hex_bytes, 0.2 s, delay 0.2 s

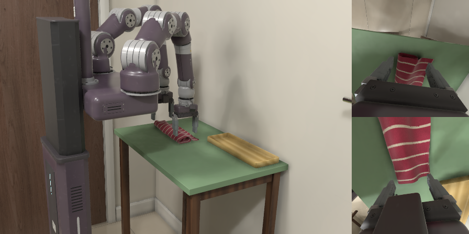R 52 549 1594, 0 100 1, 89 -1 46, 86. L -58 546 1808, 0 100 1, 89 -1 45, 86. Base. Camera 597, 1 29 96, 100 -2 0

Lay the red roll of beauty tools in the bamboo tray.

7D77DB8D98008008001487FD7E78EA80080080015D800800800
